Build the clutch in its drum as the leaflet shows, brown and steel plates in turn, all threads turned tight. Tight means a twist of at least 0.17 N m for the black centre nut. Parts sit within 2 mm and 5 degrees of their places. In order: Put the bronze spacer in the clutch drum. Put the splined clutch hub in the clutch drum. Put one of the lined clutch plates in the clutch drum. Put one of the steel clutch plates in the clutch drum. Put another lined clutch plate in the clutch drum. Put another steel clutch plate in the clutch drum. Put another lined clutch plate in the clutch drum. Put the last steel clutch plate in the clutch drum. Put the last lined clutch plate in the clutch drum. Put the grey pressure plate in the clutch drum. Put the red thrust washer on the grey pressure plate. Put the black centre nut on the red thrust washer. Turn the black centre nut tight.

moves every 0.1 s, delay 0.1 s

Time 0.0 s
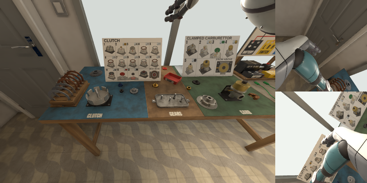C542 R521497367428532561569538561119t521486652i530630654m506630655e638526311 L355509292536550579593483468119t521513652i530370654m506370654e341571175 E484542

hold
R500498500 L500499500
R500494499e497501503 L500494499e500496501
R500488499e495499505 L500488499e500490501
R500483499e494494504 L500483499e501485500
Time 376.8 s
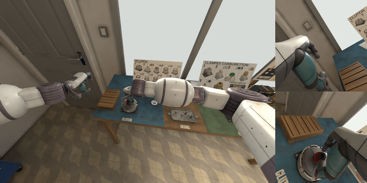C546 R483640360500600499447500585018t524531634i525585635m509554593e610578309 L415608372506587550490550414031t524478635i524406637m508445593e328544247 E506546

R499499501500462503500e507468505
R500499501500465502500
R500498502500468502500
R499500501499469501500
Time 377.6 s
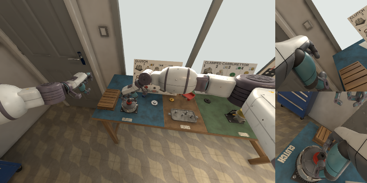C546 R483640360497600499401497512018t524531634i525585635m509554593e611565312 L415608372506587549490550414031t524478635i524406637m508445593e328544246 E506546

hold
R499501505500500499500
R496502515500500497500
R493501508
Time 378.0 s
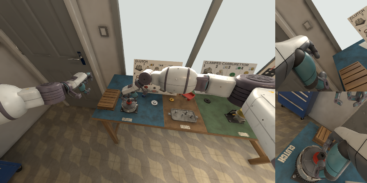C546 R483640361497600499401498512018t524531634i525585635m509554593e610565313 L415608372506587550490550414031t524478635i524406637m508445593e328544247 E506546

R489500483
R499501469501500499500
R515499475t502502499e520496489
R522499499e517496490
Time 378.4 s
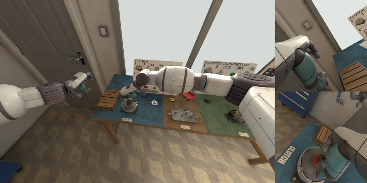C546 R481640357500600499401500512020t523529634i525585635m509554593e609564313 L415608372506587549490550414031t524478635i524406637m508445593e328544246 E506546

R518500527e504500498
R500502535e487503507
R484503527i500495499e478503513
R475500500i501496499e482499510
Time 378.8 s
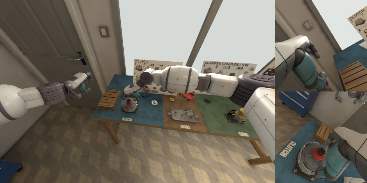C546 R487640364500600500401500512019t524531633i525588636m509554593e611564313 L415608372506587550490550414031t524478635i524406637m508445593e328544247 E506546

R482501472500500500500i500499499e497498502
R500498465e513495493
R518499473i500501500e523498487
R523500498t503503498e519501489
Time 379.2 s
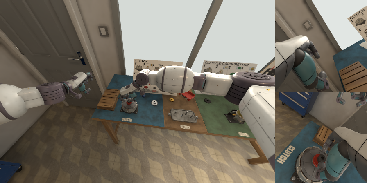C546 R481640358500600500401500511020t522529634i525585635m509554593e609564314 L415608372506587549490550414031t524478635i524406637m508445593e328544246 E506546

R518501527t501501499e504502498
R500502535e487502508
R484502528t500500501i500495499e477501513
R476501500i500496499e481500510
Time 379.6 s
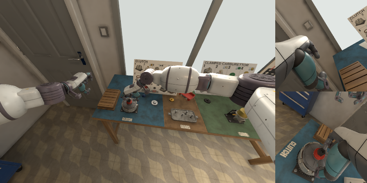C546 R487640364500600500401500511019t525532633i525588636m509554593e611564313 L415608372506587550490550414031t524478635i524406637m508445593e328544247 E506546

R482499473i500499500e496497502
R500499465e513496494
R517499474t503502499e523498488
R523501499t503503498e518500489
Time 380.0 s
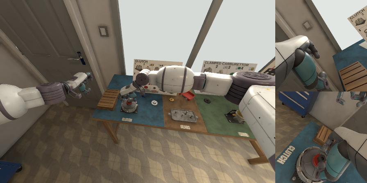C546 R481640358500600500401500511020t522529635i525585635m509554593e609563314 L415608372506587549490550414031t524478635i524406637m508445593e328544246 E506546

R518500528t501501499e504501497
R500501535t500501500e487503507
R484503526t499500500e478503513
R476500500i500497499e482500510
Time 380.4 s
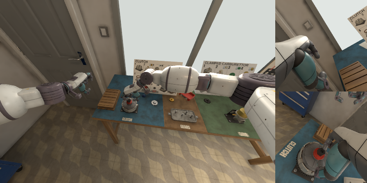C546 R487640364500600500401500511018t525532633i525587636m509554593e611564313 L415608372506587550490550414031t524478635i524406637m508445593e328544247 E506546

R482499473e496497502
R500498465e513495494
R518499474e523497488
R523501499t504503499e518500490
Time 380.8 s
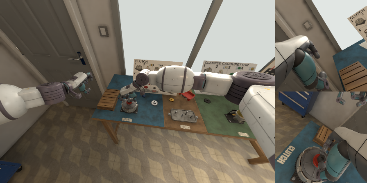C546 R481640358500600500401500511020t521529634i525585635m509554593e609563314 L415608372506587550490550414031t524478635i524406637m508445593e328544246 E506546

R517499528t501501500e504501497
R500502535e487503507
R484503527e477502512
R476502500e482501510
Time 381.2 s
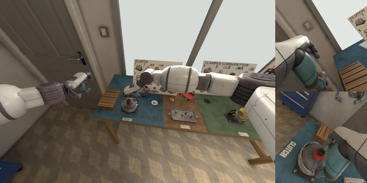C546 R487640364500600500401500511018t525532633i525587636m509554593e611563313 L415608372506587550490550414031t524478635i524406637m508445593e328544247 E506546

R482499473e497497503
R500499465e513496494
R517499473e523497487
R523499499t504502498e518499489
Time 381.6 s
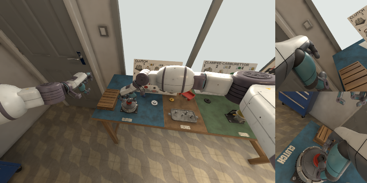C546 R481640357500600499401500511019t522530634i525585635m509554593e609563314 L415608372506587549490550414031t524478635i524406637m508445593e328544246 E506546

R518500528t501500499i500501500e504502497
R500501536e487503507
R484502528t499500501i500495499e477502513
R476502499e482500510
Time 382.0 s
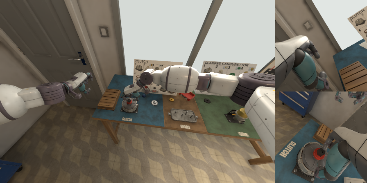C546 R487640364500600500401500511019t525531633i525588636m509554593e611563313 L415608373506587550490550414031t524478635i524406637m508445593e328544247 E506546

R482499473i500499500e497497503
R500498465e513495494
R518499474e523497488
R523498500t503503498e518498489
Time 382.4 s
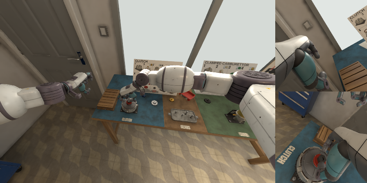C546 R481641357500600499401500511020t522529635i525585635m509554593e609562314 L415608372506587549490550414031t524478635i524406637m508445593e328544246 E506546

R518500528t501501499e504502497
R500502535e487503507
R484503527e477503513
R476501500i500497499e482500510
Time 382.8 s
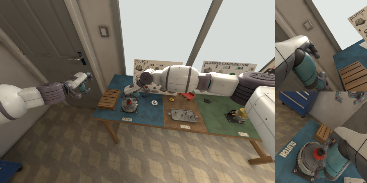C546 R487640364500600500401500511018t524532633i525587636m509554593e611563313 L415608372506587550490550414031t524478635i524406637m508445593e328544247 E506546

R482499473e496497503
R500499465e513495494
R517500472i500501500e523497487
R523499500t503503499e519499489
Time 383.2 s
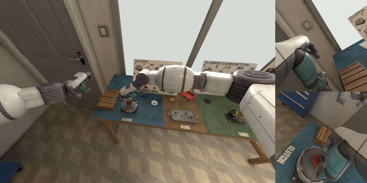C546 R481641357500600499401500511020t522529634i525585635m509554593e609562314 L415608372506587549490550414031t524478635i524406637m508445593e328544246 E506546

R518500528t501501500e504502497
R500502535i500499500e487504507
R484502527t499500500e478503512
R476501499e482500510
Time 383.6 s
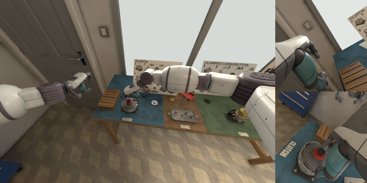C546 R487640364500600500401500511018t525532633i525588636m509554593e611562314 L415608372506587550490550414031t524478635i524406637m508445593e328544247 E506546

R482500472e496496503
R500498465e513494494
R518499474t505503499e523497488
R524499501t504504499e519499489
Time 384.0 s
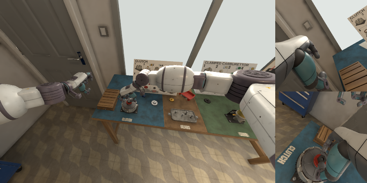C546 R481641357500600500401500511021t521528634i525585635m509554593e609562314 L415608372506587549490550414031t524478635i524406637m508445593e328544246 E506546

R518500528t501501500e504502497
R500502535e487504507
R483503527e477503513
R476501500i500497499e482500510
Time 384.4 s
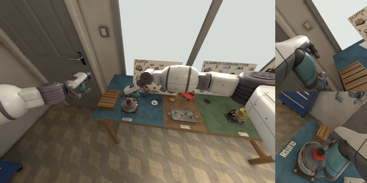C546 R487640364500600500401500511018t525532633i525587636m509554593e611562314 L415608372506587550490550414031t524478635i524406637m508445593e328544247 E506546

R482498473e496496502
R497498472e508496496
R509499494t504502499i500501500e509500496
R512501513t503504498e506502497
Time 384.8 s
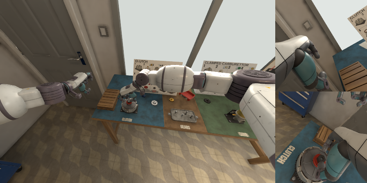C546 R481641359500600500401500511020t522528635i525585635m509554593e608562315 L415608372506587550490550414031t524478635i524406637m508445593e328544247 E506546

R508501514t501502499e502500499
hold
R500500500t500499500
hold
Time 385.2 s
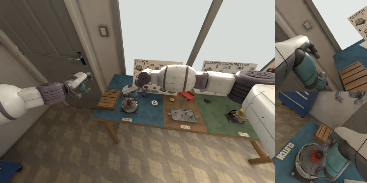C546 R484641362500600500401500511017t525532633i525586635m509554593e609561314 L415608372506587549490550414031t524478635i524406637m508445593e328544246 E506546

hold
R496500507
R492501510
R488500492
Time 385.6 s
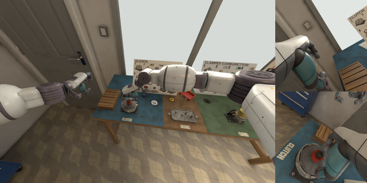C546 R483640363500600500401500511018t524531633i525586635m509554593e608562315 L415608372506587550490550414031t524478635i524406637m508445593e328544247 E506546

R491500470
R507499470t501501500e516495492
R520499484e521496489
R522499514e512498493
